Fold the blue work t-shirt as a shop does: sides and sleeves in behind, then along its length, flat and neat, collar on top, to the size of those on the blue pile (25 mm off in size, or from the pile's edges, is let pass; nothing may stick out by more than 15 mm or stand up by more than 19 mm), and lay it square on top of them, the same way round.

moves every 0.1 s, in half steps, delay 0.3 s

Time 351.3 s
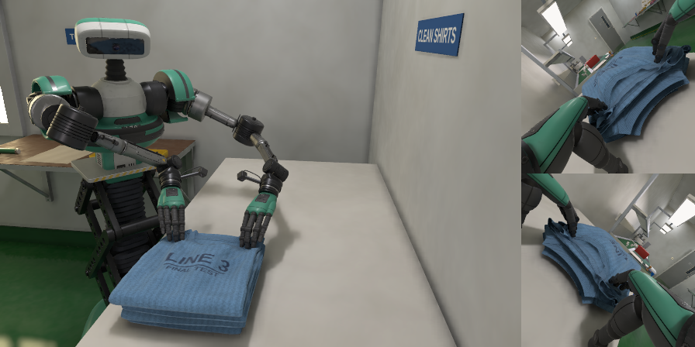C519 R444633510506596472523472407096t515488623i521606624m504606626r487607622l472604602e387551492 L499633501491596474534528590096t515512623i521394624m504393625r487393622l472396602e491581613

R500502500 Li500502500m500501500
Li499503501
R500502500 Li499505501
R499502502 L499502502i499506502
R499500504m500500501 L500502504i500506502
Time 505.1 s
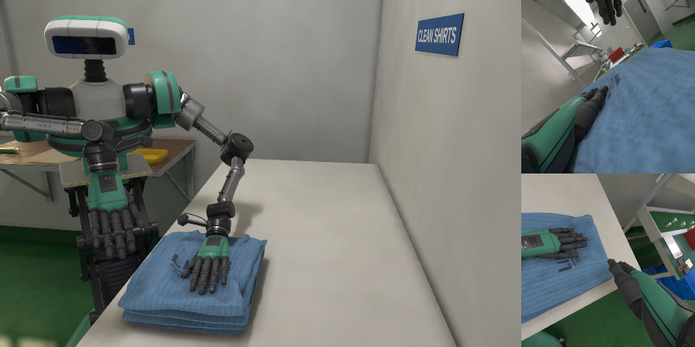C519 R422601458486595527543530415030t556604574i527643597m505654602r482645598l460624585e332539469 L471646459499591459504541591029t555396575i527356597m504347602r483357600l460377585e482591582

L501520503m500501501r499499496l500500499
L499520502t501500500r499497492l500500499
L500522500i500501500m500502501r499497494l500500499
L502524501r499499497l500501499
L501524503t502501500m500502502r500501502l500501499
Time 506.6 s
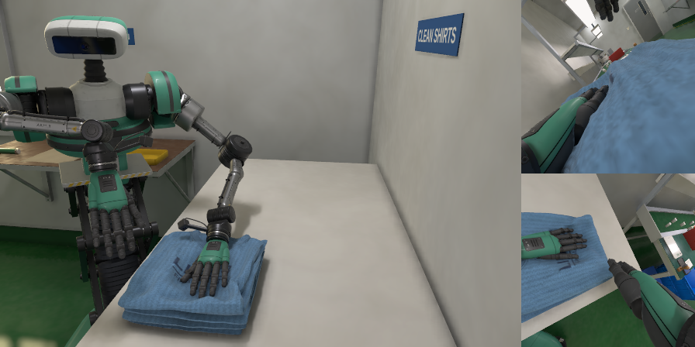C519 R422601458486595527543530415030t556604574i527643597m505654602r482645598l460624585e332539469 L472649458499591458504542591030t556396575i527356597m505347602r482355597l459374580e481592581

Lr500501500
Lt500500501m500501502r500501500
Lt500499500r500501501l500501501
hold
hold
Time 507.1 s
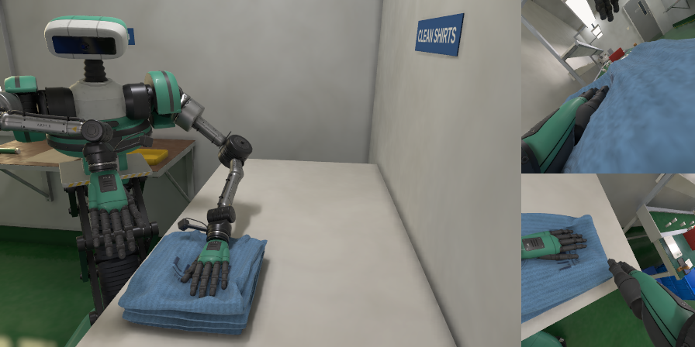C519 R422601458486595527543530415030t556604574i527643597m505654602r482645598l460624585e332539469 L472649458499591458504542591029t556397575i527357597m504347602r482355597l460377585e481592581

hold
Ll500500501
hold
hold
Lm499501502r500502502
hold
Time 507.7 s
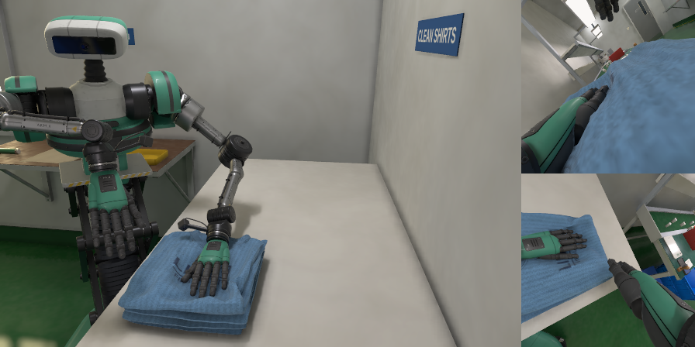C519 R422601458486595527543530415030t556604574i527643597m505654602r482645598l460624585e332539469 L472649458499591458504542591029t556396574i527357597m504347602r482355597l460377585e481592581

Lt500500501
Li500499500m500501500
L501500503504498501500m500500499r499501501l501500500
L501490503t501501500m500501501
L501480503t501500500
L500472500m500502502r500500501l500501500
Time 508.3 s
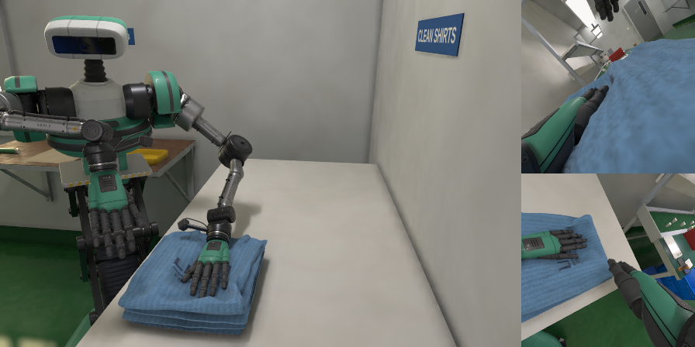C519 R422601458486595527543530415030t556604574i527643597m505654602r482645598l460624585e332539469 L472649458499591458504542591030t556396574i527356596m504347602r483356598l460377585e481592581

L500466500i500500499
L500462500t499500500m500500499r500499500l499500500
L501460498505502498500i500501500m500499499
L501460496512504498500r500498497
L505458498518504499500i500500501r500498497
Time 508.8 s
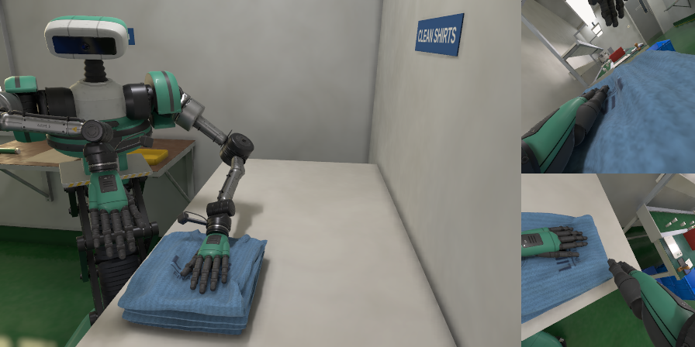C519 R422601458486595527543530415030t556604574i527643597m505654602r482645598l460624585e332539469 L472642459498591459503541591029t557396574i527356597m504348603r482355598l461378585e483590583

L507458499520502497500r500498498
L509458499520502497500r500499498
L511456500520504497500r500498498
L517456500522504498500i500500499
L519456501522504498500r501500500
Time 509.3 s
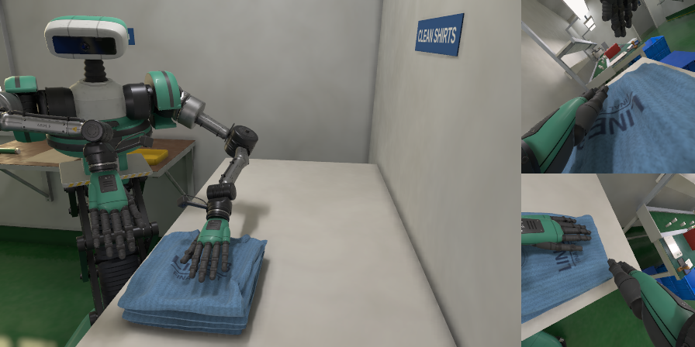C519 R422601458486595527543530415030t556604574i527643597m505654602r482645598l460624585e332539469 L473632459499596471506529596030t556396574i527356597m504347602r482355598l460377586e487581578

L521456502520504497500i500500499r500501500
L525456503520504497500
L528458505522504498500r499500500
L530458506522504498500r500500501
L532460506520504497500r500500501
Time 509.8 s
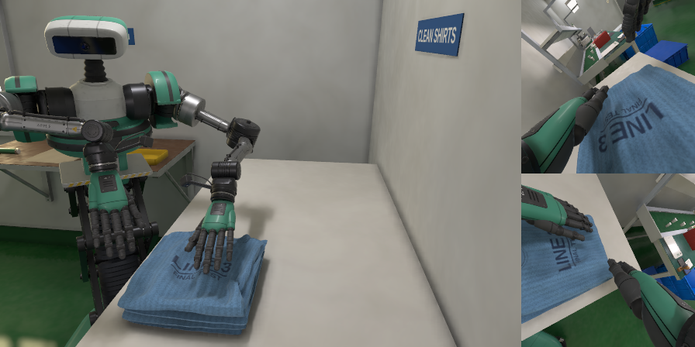C519 R422601458486595527543530415030t556604574i527643597m505654602r482645598l460624585e332539469 L477621460500599490510510599030t556396574i527357596m504347602r482355597l460377586e489573572

L534462507519504495500
L534464507519502497500
L534466507520502497500r500499499
L536468508519502497500
L534472507516504498500r500499498
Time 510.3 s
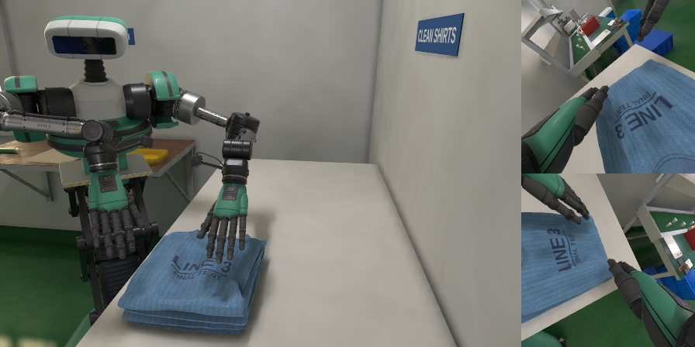C519 R422601458486595527543530415030t556604574i527643597m505654602r482645598l460624585e332539469 L486610462502600509514491599030t556396574i527357596m504347602r482355598l460377586e488567565

L534474507516504498500
L532474506516502498500
L531476508514502497500r500499498
L529480507512502498500
L522486504509502499500
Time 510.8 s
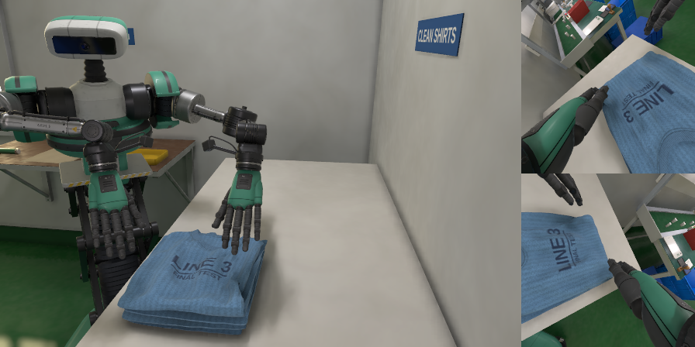C519 R422601458486595527543530415030t556604574i527643597m505654602r482645598l460624585e332539469 L495603465504597524516475596030t556396574i527357596m504347602r482356599l460377586e486560557

L512492503r500498497
L502498501503500499500
hold
hold
R507506503494502498500 L495506496494502500500
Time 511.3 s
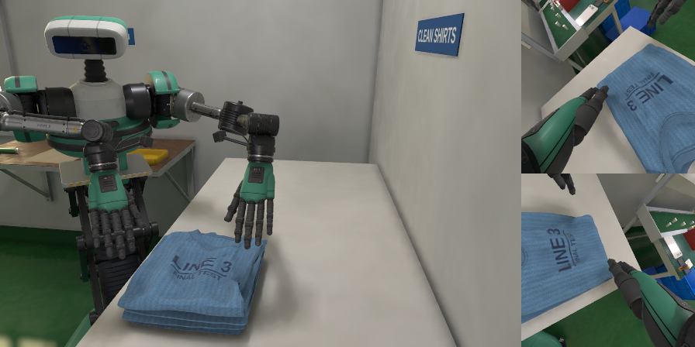C519 R422601458486595527543530415030t556604574i527643597m505654602r482645598l460624585e332539469 L500599467505595532517468593030t556396574i527357596m504347602r482358601l460377586e484557553

R517512505491506496500 L491512490488502502500
R524516505486506497500 L489518485485502505500e506510511
R524516505484508496500 L490520483485504505500
R524518505484508496500 L487522484485504505500
R524522505484508496500 L486522486485504505500
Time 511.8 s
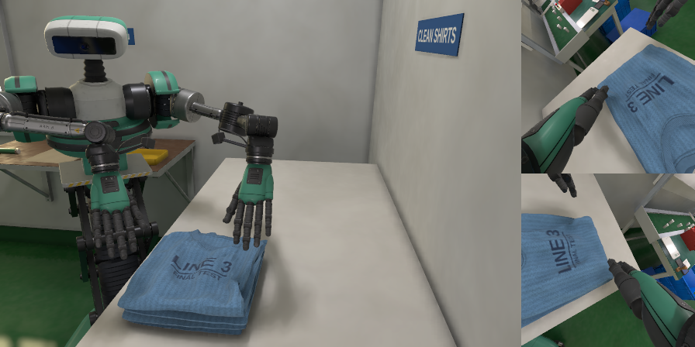C519 R424603458489597523542526413030t556604574i527643597m505654602r482645598l460624585e335539469 L499601465504596527518472594030t556396574i527357596m504347602r482358601l460377586e485559555

R524522505484508496500 L487522484483504504500
R523524507483508495500 L489524485483504504500
R523524507483508495500 L489526485483504506500
R523524507483508495500 L489526485481504505500
R522526504481510494500 L488528487481506505500
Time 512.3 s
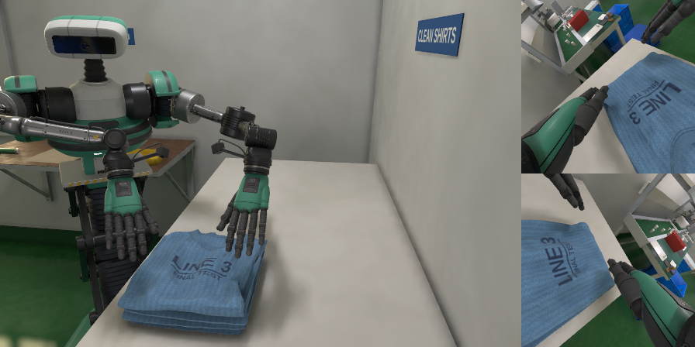C519 R431608459493599510536512407030t556604574i527643597m505654602r482645598l460624585e342540470 L495607460502599514522486597030t556396574i527357596m504347602r482358601l460377586e485564558

R522526504481510494500 L490528487481506505500
R521528506481510494500 L490530487480504507500
R519530507481510494500e538512513 L489532489480504507500
R517532507479510494500e540516514 L491532490481504505500
R515530506479510494500e537518515 L493532491479504504500
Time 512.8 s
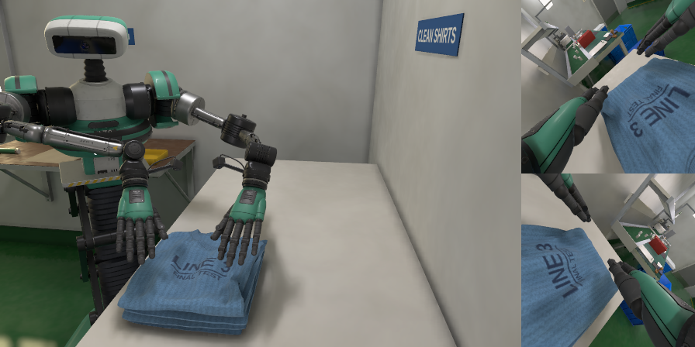C519 R437615459498600494528495404030t556604574i527643597m505654602r482645598l460624585e351544473 L493614456497600497527504596030t556396574i527357596m504347602r482358601l460377586e485571562

R512532507481510494500e536520517 L494532493479504504500
R511530504481510494500e534522518 L496530494481506505500
R509532506481510494500e528540516 L495534496481506505500
R507532505481510494500e521550513 L496534499480504507500
R503532503483510495500e522546515 L498532499481504505500
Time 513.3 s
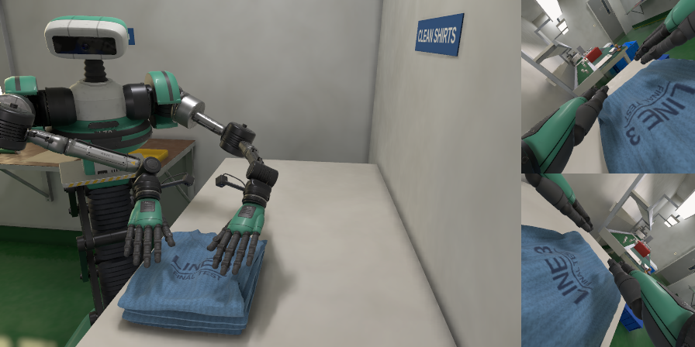C519 R441623460502597476519476405030t556604574i527643597m505654602r482645598l460624585e361549477 L491622452492597479530523593030t556396574i527357596m504347602r482358601l460377586e484579565

R503530503483508495500 L500532500483504506500
R501528503488504497500 L500528500488504504500
R499530502e505532509 L499532502493502501500
R500528500e498534506 L498528499
R498530499e496532505 L498528499
